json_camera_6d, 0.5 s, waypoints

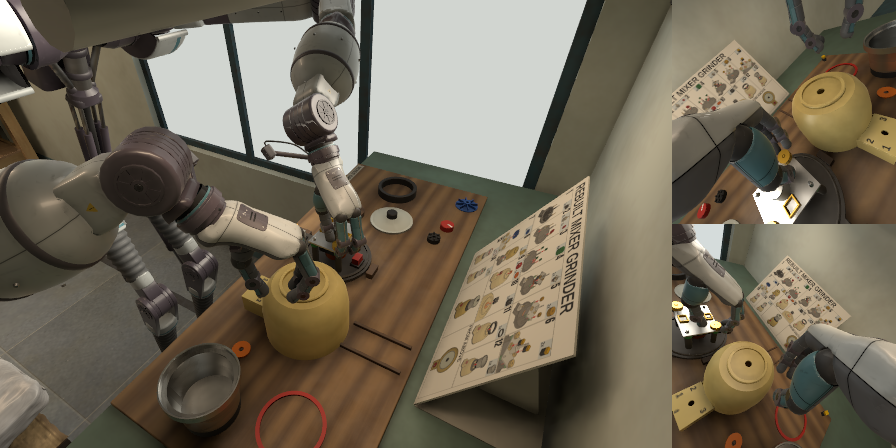R -90 97 578, 2 78 62, 100 -2 -1, 27, tips 22 34 153, 33 82 155, 9 82 155. L 2 37 788, 1 78 62, -58 -50 64, 30, tips 22 -33 153, 34 -83 155, 9 -83 154. Base. Camera 629, -2 -78 -62
{"right": {"position": [-0.090, 0.097, 0.578], "rotation": [-0.007, -0.622, 0.783, 1.000, -0.021, -0.008], "gripper": 0.027, "thumb": [0.022, 0.034, 0.153], "index": [0.033, 0.082, 0.155], "middle": [0.009, 0.082, 0.155]}, "left": {"position": [0.002, 0.037, 0.788], "rotation": [-0.816, 0.370, -0.444, -0.578, -0.503, 0.643], "gripper": 0.030, "thumb": [0.022, -0.033, 0.153], "index": [0.034, -0.083, 0.155], "middle": [0.009, -0.083, 0.154]}, "base": [0.000, 0.000, 0.000]}

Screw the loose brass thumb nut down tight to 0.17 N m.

{"right": {"position": [-0.090, 0.097, 0.578], "rotation": [-0.007, -0.622, 0.783, 1.000, -0.021, -0.008], "gripper": 0.028, "thumb": [0.022, 0.034, 0.153], "index": [0.033, 0.081, 0.154], "middle": [0.009, 0.082, 0.155]}, "left": {"position": [0.002, 0.038, 0.787], "rotation": [-0.287, 0.597, -0.749, -0.958, -0.165, 0.236], "gripper": 0.029, "thumb": [0.021, -0.033, 0.154], "index": [0.034, -0.082, 0.155], "middle": [0.009, -0.082, 0.154]}, "base": [0.000, 0.000, 0.000]}
